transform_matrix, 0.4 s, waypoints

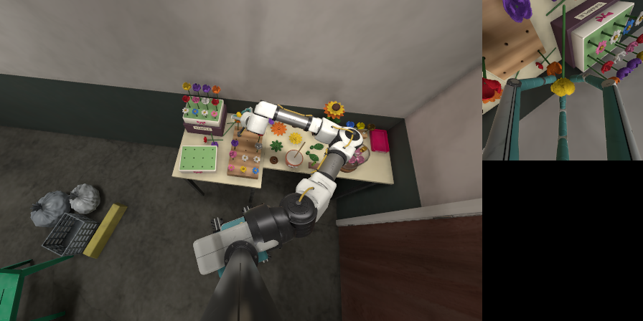R 620 -233 246, 69 4 -73, 72 11 69, 34, tips 0 -22 199, 20 12 199, -21 12 199. Base. Camera 29 -30 1176, 34 -12 -93, -34 -94 0
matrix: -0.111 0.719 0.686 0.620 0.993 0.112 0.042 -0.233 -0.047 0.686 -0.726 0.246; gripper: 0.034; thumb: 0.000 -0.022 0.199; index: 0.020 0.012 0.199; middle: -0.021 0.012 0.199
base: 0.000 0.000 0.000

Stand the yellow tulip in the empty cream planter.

matrix: -0.240 0.513 0.824 0.622 0.905 0.425 -0.002 -0.069 -0.351 0.745 -0.567 0.269; gripper: 0.019; thumb: 0.000 -0.016 0.197; index: 0.011 0.008 0.197; middle: -0.011 0.007 0.196
